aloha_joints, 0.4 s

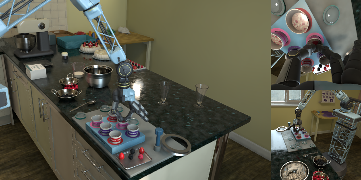R joints 11 52 -16 102 24 27 8, 675 -262 103, 1 -4 -100, 65 -76 4, 0, tips 0 -12 176, 30 121 160, 0 9 178, -30 117 163. Torso joints 762. Camera -228 -998 782, 73 55 -41, 61 -79 5
[0.185, 0.914, -0.272, 1.785, 0.419, 0.470, 0.140, 0.00, 0.000, -0.012, 0.176, 0.030, 0.121, 0.160, 0.000, 0.009, 0.178, -0.030, 0.117, 0.163, 0.762]

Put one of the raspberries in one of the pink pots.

[0.182, 0.912, -0.271, 1.791, 0.419, 0.468, 0.141, 0.00, 0.000, -0.010, 0.175, 0.030, 0.118, 0.163, 0.000, 0.006, 0.177, -0.030, 0.120, 0.160, 0.762]
